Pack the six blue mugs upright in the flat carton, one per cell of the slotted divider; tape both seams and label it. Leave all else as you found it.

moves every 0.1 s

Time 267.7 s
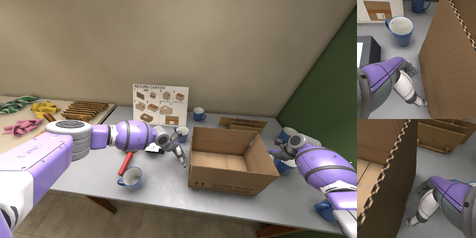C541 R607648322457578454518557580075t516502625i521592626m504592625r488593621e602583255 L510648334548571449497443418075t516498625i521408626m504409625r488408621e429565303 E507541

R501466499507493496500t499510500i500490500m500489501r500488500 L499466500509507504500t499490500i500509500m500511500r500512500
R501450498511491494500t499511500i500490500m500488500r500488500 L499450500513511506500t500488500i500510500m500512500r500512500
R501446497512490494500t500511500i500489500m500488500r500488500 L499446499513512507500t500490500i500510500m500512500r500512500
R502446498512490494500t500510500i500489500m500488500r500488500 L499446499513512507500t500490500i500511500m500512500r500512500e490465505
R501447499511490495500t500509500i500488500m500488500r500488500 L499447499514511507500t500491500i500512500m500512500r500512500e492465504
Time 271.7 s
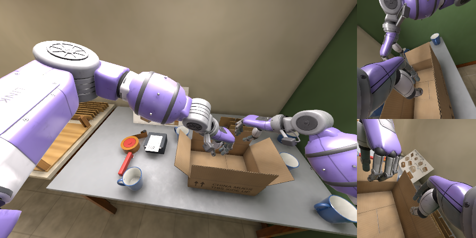C541 R571601337489599513440483578020t515529624i521564626m504564625r487565622e609581246 L543600315499600500402499478020t515471624i521436625m504436625r487435622e451524314 E507541

R472513514504492502500 L527512489500517499500
R479525510503494501500 L520523492500512499500e524514501
R490541505 L510537497500506500500e516524501
R499539511 L501535490e502534501
R503520527 L496517472e493527500
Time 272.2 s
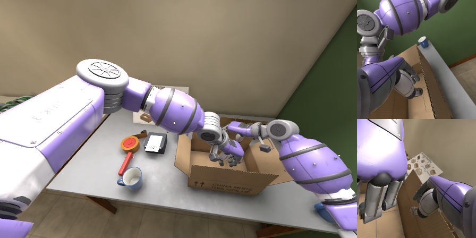C541 R562614342486598515434480572020t515529624i521564626m504564625r487565622e601587249 L552613311499600500400499496020t515471624i521436625m504436625r487435622e460534314 E507541

R505507540 L494505461e491518499
R506510542r500501500 L494508458e495519498
R506518539 L495519457e499528497
R506525536r499506501 L495527459i501501500e501535495
R505527535r499508503 L496530468e502534494
